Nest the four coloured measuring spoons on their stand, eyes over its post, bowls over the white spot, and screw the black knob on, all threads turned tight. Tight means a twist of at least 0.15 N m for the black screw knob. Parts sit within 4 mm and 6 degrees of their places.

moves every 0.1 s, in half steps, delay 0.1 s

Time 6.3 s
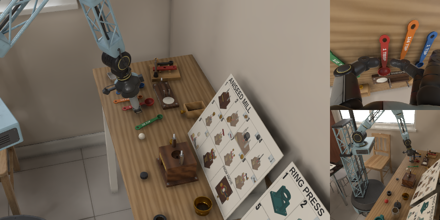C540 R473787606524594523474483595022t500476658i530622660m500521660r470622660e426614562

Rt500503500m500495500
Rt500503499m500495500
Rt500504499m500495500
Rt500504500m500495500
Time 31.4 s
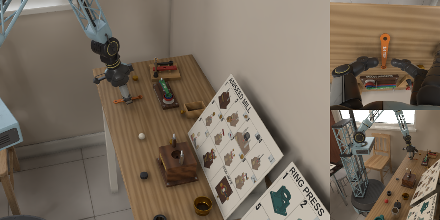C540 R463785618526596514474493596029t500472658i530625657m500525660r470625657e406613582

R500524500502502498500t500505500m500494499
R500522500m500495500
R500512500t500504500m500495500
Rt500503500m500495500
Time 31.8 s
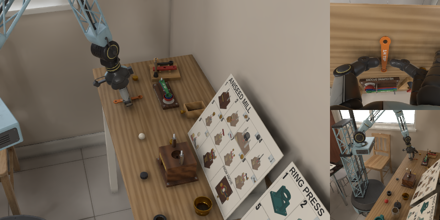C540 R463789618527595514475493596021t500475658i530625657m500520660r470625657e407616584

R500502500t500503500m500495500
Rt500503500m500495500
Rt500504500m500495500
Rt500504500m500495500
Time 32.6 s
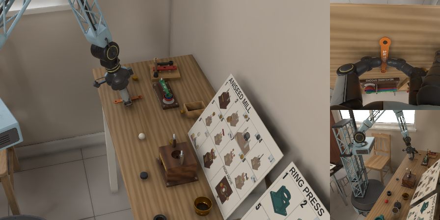C540 R463789618527595515474492596009t500481659i530625657m500513661r470625657e407616585

R502478500500504500500t500509495i500493506m500486491r500493506
R510460502498512500500t500510495i500492506m500485491r500492506
R519444505498522502500i500492506r500492506
R535440510498540502500i500492506r500492506
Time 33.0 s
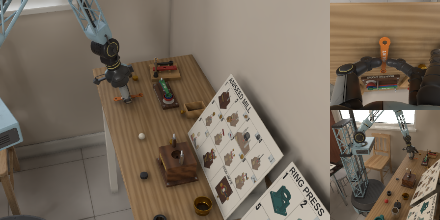C540 R464784618527595513478493597008t500480658i530617663m500512660r470617663e404613584

R553444512496558501500i500492505r500492505
R562456516495568503500i500492505r500492505e445526564
R568468519495574503500i500492505r500492505e460544571
R572478518495576503500i500492505r500492505e480560572
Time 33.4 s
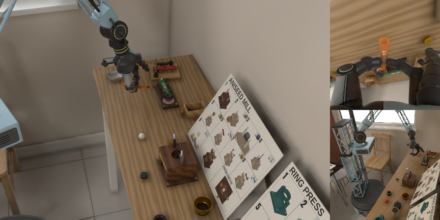C540 R474773620528596500518495598008t500481659i530607670m500512660r470607670e394613590

R572486518495576503500i500492504r500492504
R572494518497576504500
R570498515497574504500
R563502512499566504500t500510494i500497501r500497501
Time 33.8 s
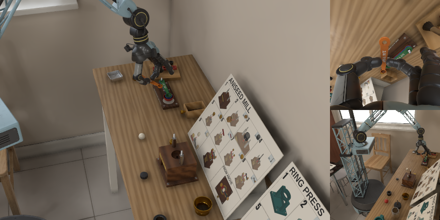C540 R489769624519597484569498572008t500481659i530598675m500512660r470598675e393627604

R553506510500556502500
R540508506500542500500
R528510504500530500500
R518508503502518500500
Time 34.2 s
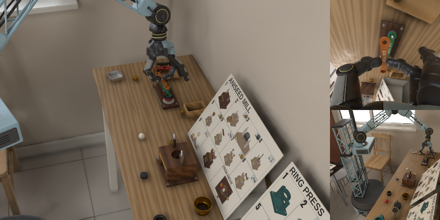C540 R500770627509597477593501537008t500481659i530595676m500512660r470595676e402642609

R512506500502510500500
R504504499
hold
hold
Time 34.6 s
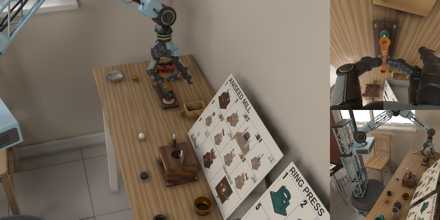C540 R503771627506597477596501527008t500481659i530595676m500512660r470595676e405645609

hold
R500510500
R500518500502498498500
R500520498
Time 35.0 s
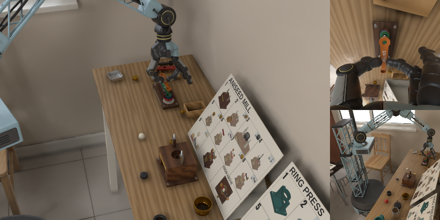C540 R503772627506597477596501528008t500481659i530595676m500512660r470595676e405646610

R498514498
R498516500
R500518500
R500516500
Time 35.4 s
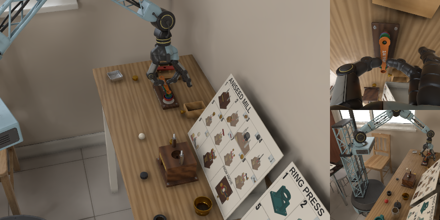C540 R503776627507597478596500529008t500481659i530595676m500512660r470595676e406647610

R500510500
hold
hold
hold
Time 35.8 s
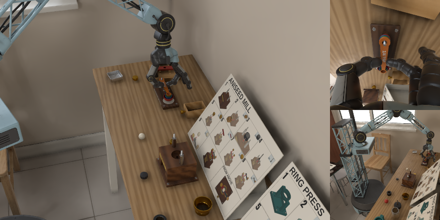C540 R503779627507597478596500529008t500481659i530595676m500512660r470595676e407648610

R500498498t500505497m500492496
Rt500501500m500499500
R500496500t500499500m500501500
R500494500
R499486496t500498500m500502500
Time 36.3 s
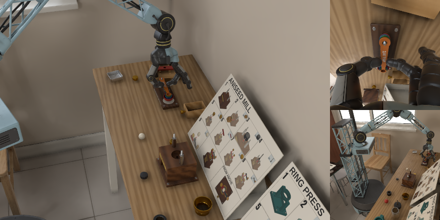C540 R503778627507597478596500529009t500480659i530595676m500513661r470595676e407648610

R498478488500496500500t500497500i500510495m500505500r500510495e490484496
R493468468502486500500t500494500i500519489m500508500r500517491
R488464447506478499500t500492500i500520488m500510500r500517490
R487466427511470494500t500490500i500518488m500511500r500516489e483414455
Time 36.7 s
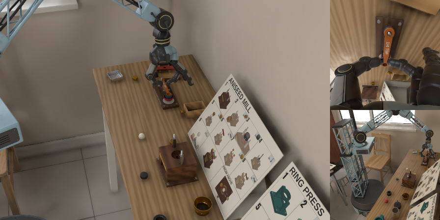C540 R502773622509597479594499535018t500477659i530607670m500518661r470607670e405643608

R485472415516464490500t500492499i500512491m500509499r500514490e488404435
R483480418516466490500t500496500i500508493e500406423
R485486429514472490500t500499500i500505496m500503500r500506495
R489492440512476488500r500502498
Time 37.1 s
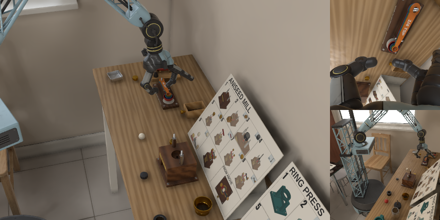C540 R500767605519598494582488557036t500469658i530622659m500528660r470623659e403623595

R489494444512476488500
R488492446510478489500r500504496
R491494452506482491500
R492496462504484490500
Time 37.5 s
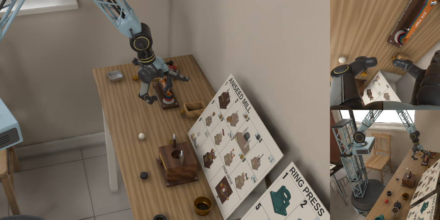C540 R498766593528596505569476568037t500469658i530625657m500529660r470621660e408610576

R492498464504484490500
R492496458506484491500
R493498456504484490500
R491498452500482490500
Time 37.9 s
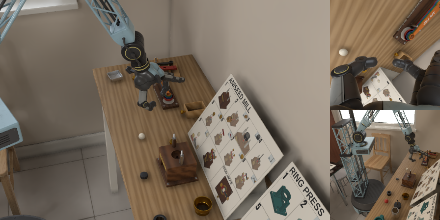C540 R496766585534593512558469576037t500469658i530625657m500529660r470621660e413604561

R488500447498482489500
R489498444498480489500
R487500427491476492500
R483502404483468495500
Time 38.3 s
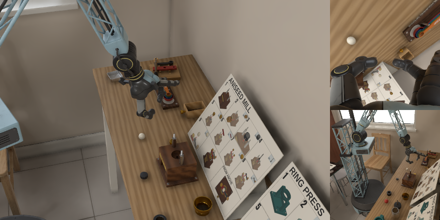C540 R494765573539591515543467584036t500469658i530625657m500529660r470621660e418600544

R479504387475462504500
R481508379473460516500
R485510388476462523500
R487512403482464525500e516504448
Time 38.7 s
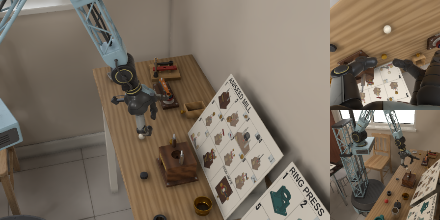C540 R490767549531595509518485597036t500469658i530625657m500529660r470621660e419598531

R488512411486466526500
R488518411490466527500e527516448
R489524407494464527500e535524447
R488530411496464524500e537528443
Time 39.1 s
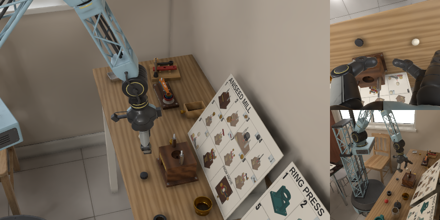C540 R487770528511599505492496600036t500469658i530625657m500529660r470621660e424599519

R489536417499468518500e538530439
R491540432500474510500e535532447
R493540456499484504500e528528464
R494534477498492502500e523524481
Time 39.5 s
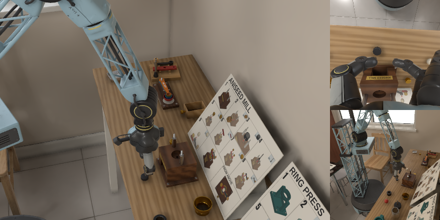C540 R485778512499600505471495595036t500469658i530625657m500529660r470621660e432606506

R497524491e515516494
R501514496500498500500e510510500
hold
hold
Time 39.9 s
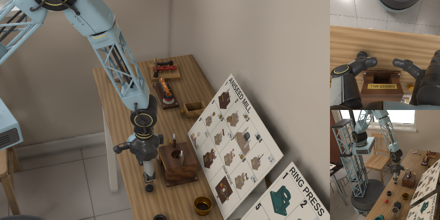C540 R485783510498600505468495594036t500469658i530625657m500529660r470621660e436610503

hold
R501490496
R504480488
R509478469
